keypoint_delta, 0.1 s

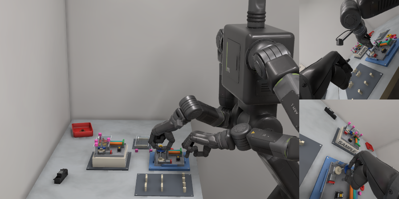R 42 708 1808, -3 99 14, -95 -7 29, 0, tips 18 36 106, 19 55 108, 7 44 65, -10 42 58, -22 41 53. L 134 655 1624, -55 82 17, 70 56 -43, 0, tips 21 -44 80, 17 -48 125, 6 -44 74, -10 -40 66, -22 -39 59. Base. Camera 762, 0 27 96, 100 0 0

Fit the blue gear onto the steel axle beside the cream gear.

R500505500504501498495500501t500503499i501496498m500499500l501500500 L500500500500500500500500500t500500499i500500500m500500500r500500500l500500500
